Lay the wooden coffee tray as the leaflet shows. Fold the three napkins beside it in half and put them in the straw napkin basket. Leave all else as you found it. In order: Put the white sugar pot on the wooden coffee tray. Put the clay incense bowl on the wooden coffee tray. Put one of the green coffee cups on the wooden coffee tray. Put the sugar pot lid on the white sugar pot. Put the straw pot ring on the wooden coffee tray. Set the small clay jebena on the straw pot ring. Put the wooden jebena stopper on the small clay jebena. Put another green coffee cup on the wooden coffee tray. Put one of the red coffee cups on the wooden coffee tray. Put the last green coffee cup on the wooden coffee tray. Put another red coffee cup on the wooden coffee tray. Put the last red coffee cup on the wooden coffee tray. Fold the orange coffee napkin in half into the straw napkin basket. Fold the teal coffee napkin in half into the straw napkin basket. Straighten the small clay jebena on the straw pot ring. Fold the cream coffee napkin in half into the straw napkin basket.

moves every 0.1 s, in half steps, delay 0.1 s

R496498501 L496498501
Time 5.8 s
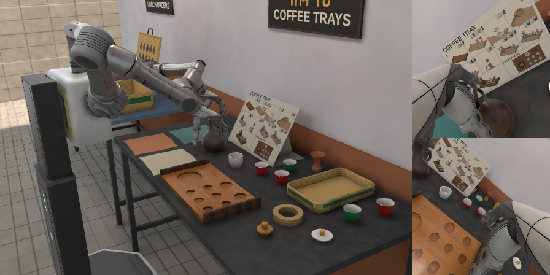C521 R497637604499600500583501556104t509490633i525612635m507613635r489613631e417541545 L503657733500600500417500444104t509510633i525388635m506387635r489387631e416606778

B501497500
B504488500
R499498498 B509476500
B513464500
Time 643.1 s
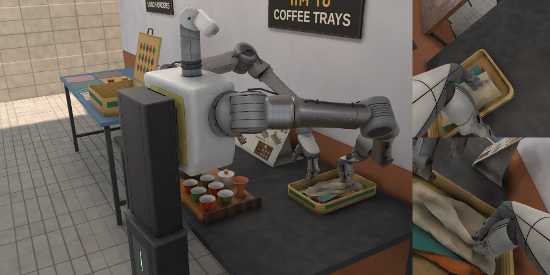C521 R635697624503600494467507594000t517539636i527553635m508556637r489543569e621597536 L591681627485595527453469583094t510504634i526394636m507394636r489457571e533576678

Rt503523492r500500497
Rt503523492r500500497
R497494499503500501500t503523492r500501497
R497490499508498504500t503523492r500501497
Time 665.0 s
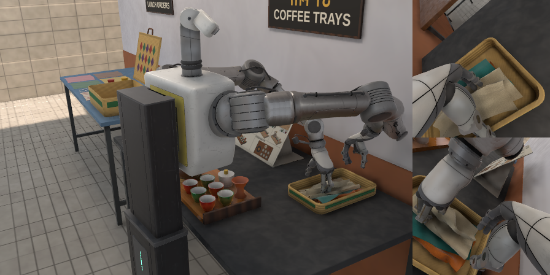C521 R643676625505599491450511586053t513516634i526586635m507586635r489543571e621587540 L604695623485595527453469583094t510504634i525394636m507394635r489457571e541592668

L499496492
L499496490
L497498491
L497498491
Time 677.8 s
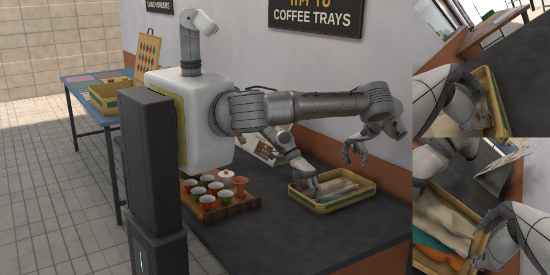C521 R643676626505599491450511586053t513516634i526586635m507586635r489543571e621587540 L592700607508598484439518577041t514478634i525420635m507420636r489457572e516618686

L500508494503502501500t497517500i500490500m500490500
L501508496503500501500t497517500
L499508496t497518499
L497508499502500499500t497517499
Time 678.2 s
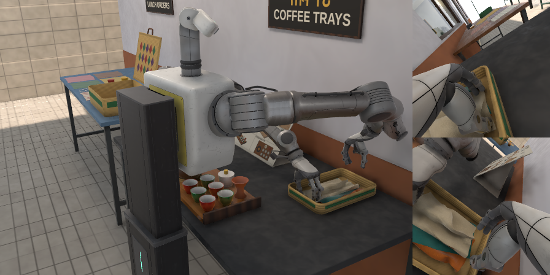C521 R643676625505599491450511586053t513516634i526586635m507586635r489543571e621587540 L593700606506599486439514578059t513484634i525409635m507409636r489457572e520614684

L497508499t498516499
L499508496500502500500t498514499
Lt499499500i500503500m500503499r500500499
L496508499500500500500t500487500i500506500m500506499r500500497
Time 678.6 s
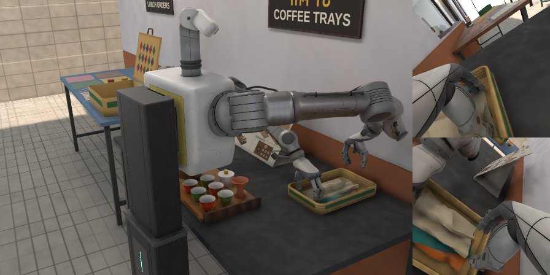C521 R643676625505599491450511586053t513516634i526586635m507586635r489543571e621587540 L593700605505599488439512579069t511493633i525408635m507408636r489457572e523612683

Lt501478499i499510499m500510498
Lt501480499m500508499r500500497
Lt501486499i500506499m500506499r500500497
L498504494t500495500i500505500m500505500r500500497
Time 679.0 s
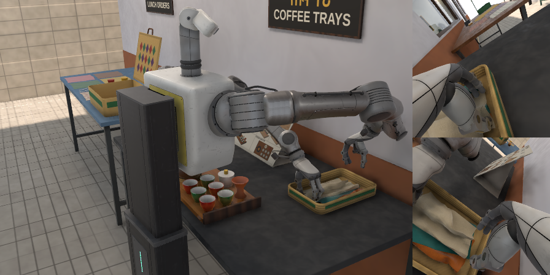C521 R643676626505599491450511586053t513516634i526586635m507586635r489543571e621587540 L593701605504599489439511579045t514479633i525417635m507417634r489457569e523612683

Lt499500501m500504501r500500497
Lt499501501i500502501r500499497
Li501501501
Li501501500m500501500r500499499
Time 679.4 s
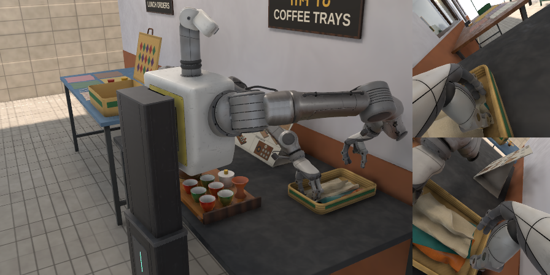C521 R643676626505599491450511586053t513516634i526586635m507586635r489543571e621587540 L593701605505599489439512579037t514475633i525422635m507422635r489456565e523612683

Li500502500m500501500r500500501
Lr500500502
Lt500501500r500500503
Lr500500503
L496504499496500499500
L496502499492500496500t500501501i500499500m500500501r500501503
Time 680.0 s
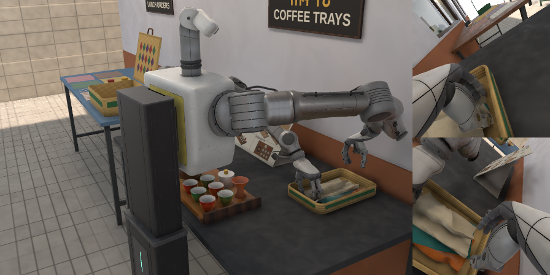C521 R643676626505599491450511586053t513516634i526586635m507586635r489543571e621587540 L593701605505599489439512579036t514476633i525424635m507423635r489456567e523612683

L494502500489500491500m500499501r500501503
L492502501486498490500i501498500r500501503
L492504503486498490500m500499500
L492504503485500488500
